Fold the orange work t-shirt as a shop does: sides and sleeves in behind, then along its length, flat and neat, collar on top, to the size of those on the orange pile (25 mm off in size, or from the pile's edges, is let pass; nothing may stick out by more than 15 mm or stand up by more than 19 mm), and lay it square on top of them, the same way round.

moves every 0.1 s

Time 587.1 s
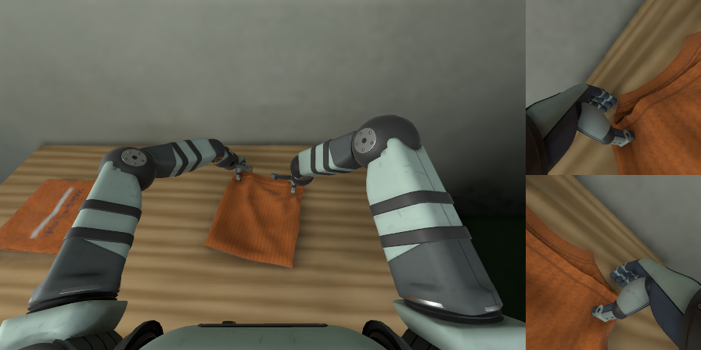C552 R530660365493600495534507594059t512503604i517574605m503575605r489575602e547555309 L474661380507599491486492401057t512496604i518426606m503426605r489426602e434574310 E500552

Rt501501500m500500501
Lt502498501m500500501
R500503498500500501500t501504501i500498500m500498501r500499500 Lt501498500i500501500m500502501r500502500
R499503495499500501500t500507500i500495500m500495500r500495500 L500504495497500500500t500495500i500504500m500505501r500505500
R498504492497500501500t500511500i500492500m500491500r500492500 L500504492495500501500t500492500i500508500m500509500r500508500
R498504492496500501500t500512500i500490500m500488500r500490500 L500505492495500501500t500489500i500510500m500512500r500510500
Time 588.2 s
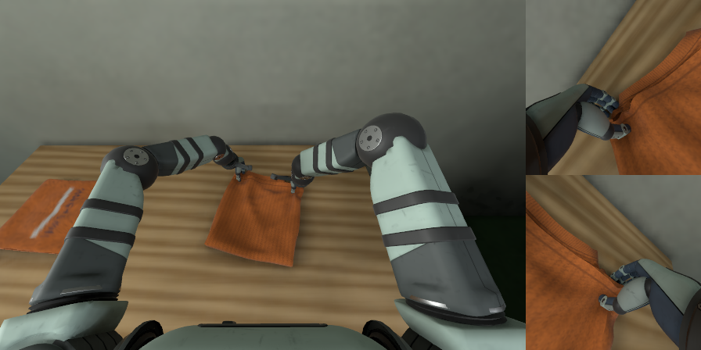C552 R528660361490599489534513593024t513523603i517556605m503562604r489561602e548554309 L474660377506598483486484402032t512484605i517440606m504440605r489440602e436573310 E500552

R500503498499500501500t503526487i499484494m500489497r500493500 Lt502477493i500513496m500505498r500505500
Rt502514495i500487496m500494500r500494500 L500504496498500500500t504465486i499520493m500509497r500505500
Rt501506499i501490498m500497501r500495500 Lt503474491i499513496m500507499r500504500
Rt500501501i500492499m500498501r500496500 Lt502487496i500506499m500504500r500504500
Rt500498502i499493499r500496500 Lt501494499i501504500m500502500r500504500
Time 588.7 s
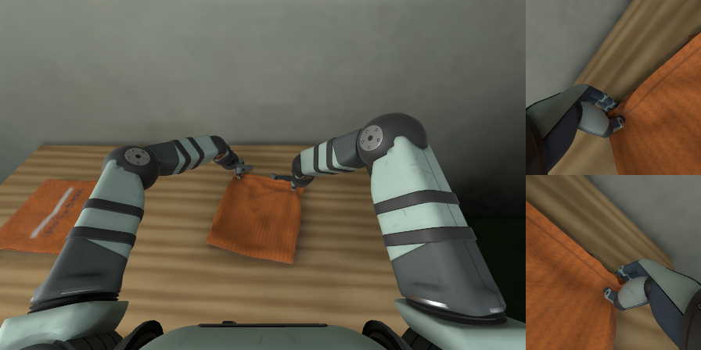C552 R528660361489599488534515593005t514536600i518553605m503554604r489552603e548554309 L474661376506598480486481403010t513470602i517450604m504446604r489447603e436573310 E500552

Rt500497502i499495499 Lt501497500i501503500m500502500r500504500
R500503498t500496502i500496499m500499500r500497499 Lt500498500i500502500r500504499
Rt499495502 Lt500499501
Rt499495502i500497500 Lt500500501i500501500m500501501
Rt499495502i500498500m500500501r500499500 Lt500501501
Rt499495502 Lr500502500
Rr500499500
Rr500498500 Lt500501501
hold
Lt500501500r501502500
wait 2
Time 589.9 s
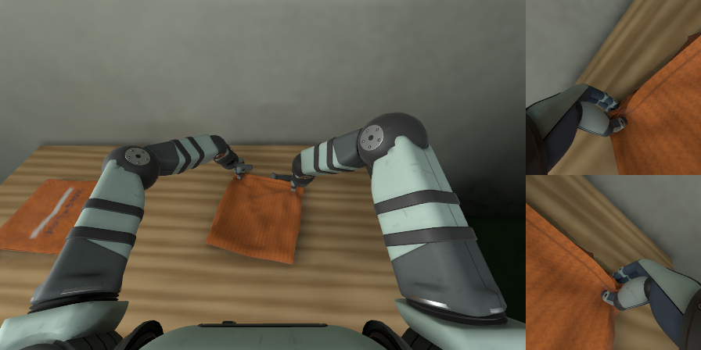C552 R528660361489599488534515593009t513531603i518553606m503553605r489547602e548553309 L474661376506598480486481403013t513473604i518448605m504447605r490453603e436573310 E500552

hold
Rt500500501i500496499m500499499 Lt500496499i500504499m500502499
Rt501512496i500489496m500495498 Lt501484495i499511497m500506498
Rt503525487i499481492m501491496 Lt503471487i499518493m500509496
Rt505532480i499477489m501489495 Lt505465480i499521490m500511495
Lt505465480m500510495
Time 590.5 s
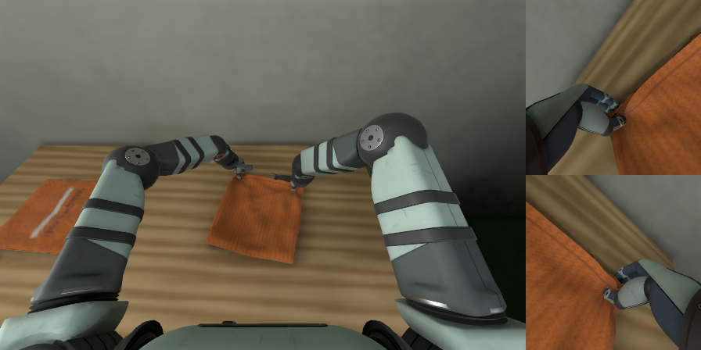C552 R528660361489599488534515593003t513535602i517551605m504550604r489547602e548554309 L474661376506598480486481403006t513470603i517452605m503450604r490452603e436573311 E500552

Rr500499500 Li498521490m501510496r500502499
Ri500476489m500490496 Lt505466480i500522489m501511495r500503499
Rt505530481r500498500 Lt505466479i500523489
R501503499m500489495 Lt505465479m500511495r500504500
R501500499t505531481i499475488 L500501499
R500497498m501489495r500499500 L500498498m500512495
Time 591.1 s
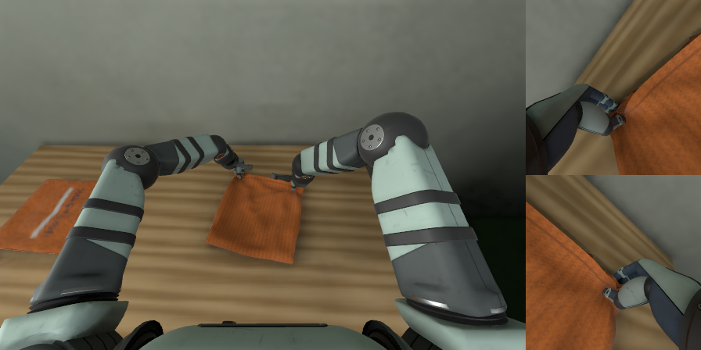C552 R528660361489599488534515593002t513535602i518551605m503549604r489545602e548553309 L474660376506598480486481403005t513469603i517452605m504451604r489454603e436573310 E500552

R500494498r500499500 L500495498i500524488
R500491498t505531480i499474488m501489495r500498500 L499491497t505464478r500503499
R500489497 L500489497
R500488497 L500488497m501511495
R500488498t505532479i499474487m500489495 L500488497r501503499
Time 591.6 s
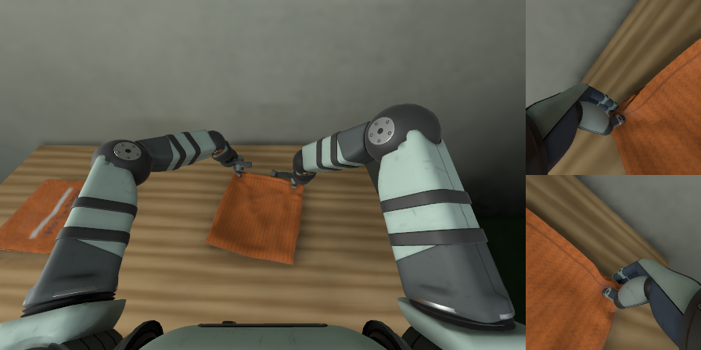C552 R528655359489599488534515593002t513535602i517550606m504549604r489543603e549549307 L474656375506598480486481403004t513469603i517452605m503452605r489455603e434569309 E500552

R500490497 L499489498m501512494
R500493498m500488495 L500493498
Rt505533479
Rr500499500 Li499524488
Ri498474487
Lt505464478
Rm500487494 Li498524487r500503499
hold
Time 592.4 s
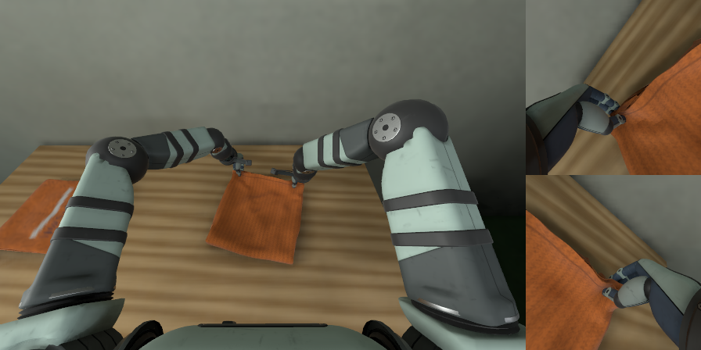C552 R528653359489599488534515593001t514535603i518549606m504548605r489542603e549547306 L474653374506598480486481403004t514469603i518453605m503452605r489456603e433567309 E500552

Rt505534478r500499500
Ri498473486
Lt505463477
Rr500499499
hold
L500498499
R500496498 L499495498
R500492498 L499492497
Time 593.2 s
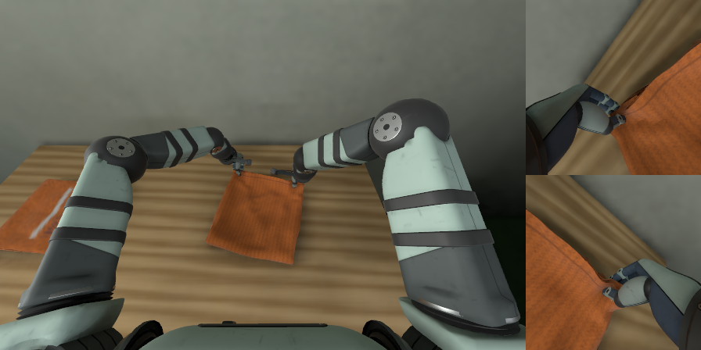C552 R528652359489599488534515593000t514536603i518550606m502548605r489541602e549546306 L473652374506598480486481403004t514469603i518453605m503452605r489456603e433566309 E500552

R500488497 L499488497
R500486497 L500487497e498497499
R500486496 L500487496
R499487496 L500487496
R499487496 L499486496
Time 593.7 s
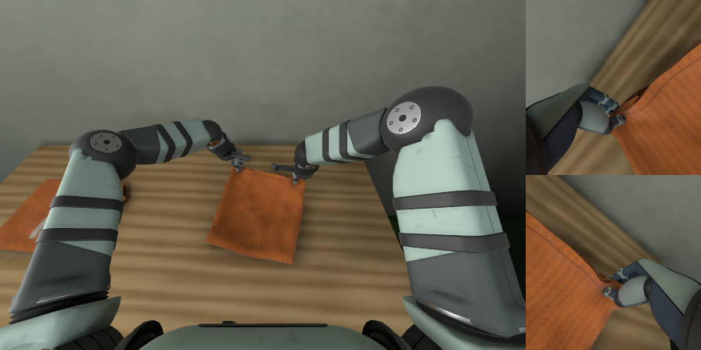C552 R528645357489599488534515593000t514536603i518550606m502548605r489541602e550541303 L473645373506598480486481403004t514469603i518453605m503452605r489456603e431562308 E500552

R500489496 L499488496
R500493497 L500493497
hold
L500499499
L500499499
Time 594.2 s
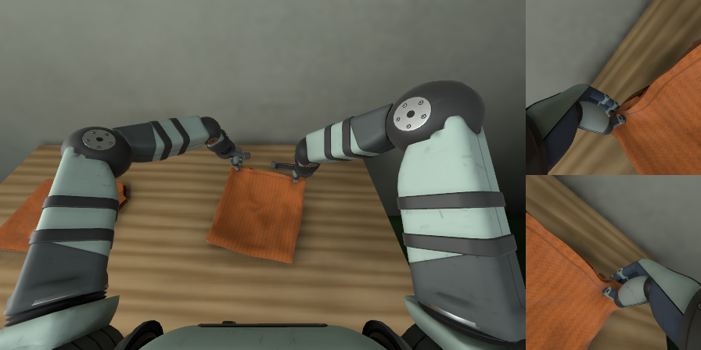C552 R528642357489599488534515593000t514536603i518550606m502548605r489541602e551538302 L473643372506598480486481403004t514469603i518453605m503452605r489456603e430560307 E500552

hold
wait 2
R501498499 L500498499
R501494499e499497502 L500494499e502497501
R500487499e499490502 L500487499e502490501
R500480499e499484502 L500480498e502483501
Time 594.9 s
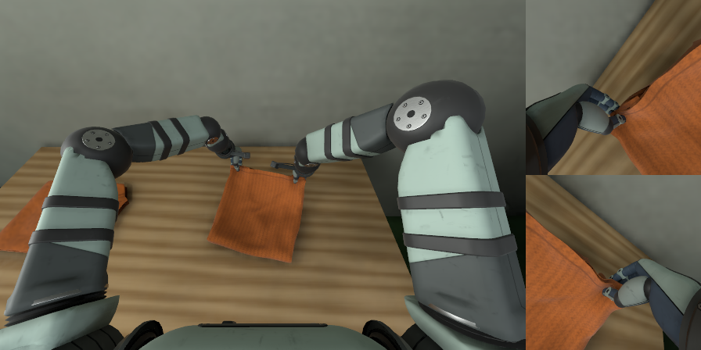C552 R528642357489599488534515593000t514536603i518550606m502548605r489541602e551539302 L473643372506598480486481403004t514469603i518453605m503452605r489456603e430561307 E500552

R500475498e500480500 L500475498e502479500
R501473498e500479499 L500473499e502478500
R501477499e499481500 L500477499e503481501
R500480500e499483502 L501479499e503482501
R500480499e499483502 L501479499e502482501
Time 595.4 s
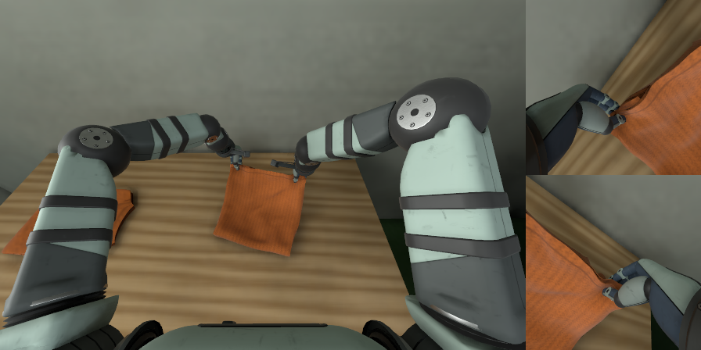C552 R528641357489599488534515593000t514536603i518550606m502548605r489541602e551537301 L473641372506598480486481403004t514469603i518453605m503452605r489456603e430559307 E500552

R500480499e499483502 L500480499e502482501
R500479499e499482502 L500479498e502482501
R500478498e499482502 L500478498e502481501
R501480498e499483502 L500481498e503482501
R501487499e499488504 L500487499e503487502
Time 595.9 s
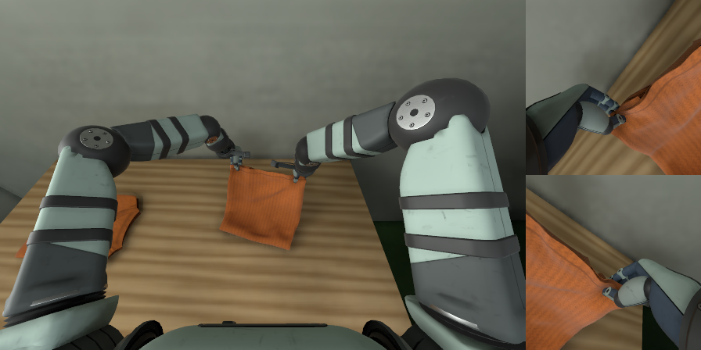C552 R528641357489599488534515593000t514536603i518550606m502548605r489541602e551539301 L473642372506598480486481403004t514469603i518453605m503452605r489456603e430560307 E500552

hold
hold
hold
hold
hold
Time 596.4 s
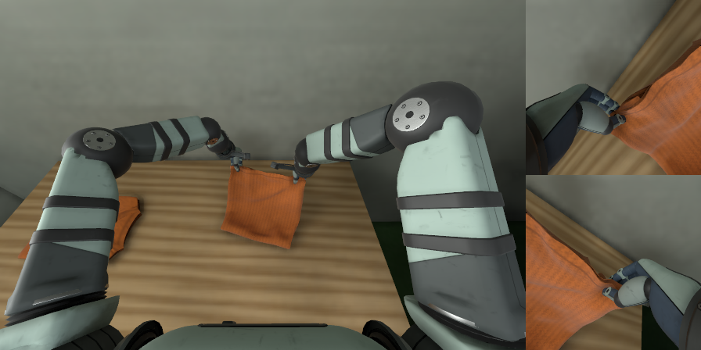C552 R528643357489599488534515593000t514536603i518550606m502548605r489541602e551539302 L473643372506598480486481403004t514469603i518453605m503452605r489456603e430560307 E500552

R500498498
hold
hold
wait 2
R500497497 L499496496502500500500
R500494496500499500500 L499493493504500500500
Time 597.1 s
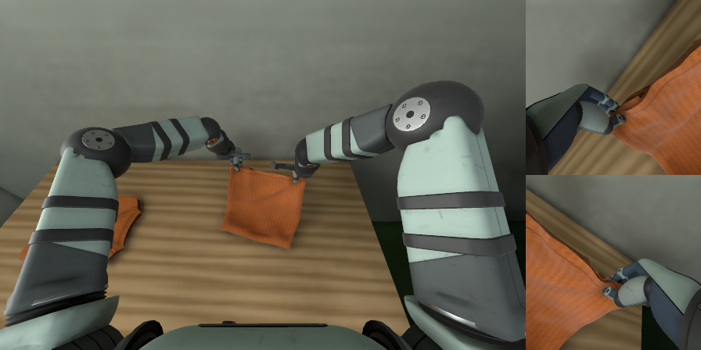C552 R527642356489599488534515593000t514536603i518550606m502548605r489541602e550538301 L473643372506598481486482403004t514469603i518453605m503452605r489456603e429560307 E500552

R499490494501499499500 L498489491504499500500
R498487492502498499500 L497487489504499500500
R497484490504498498500 L496484486504499500500
R497483489505498498500 L496482485505499500500
R497483489505498498500 L496481485505499500500
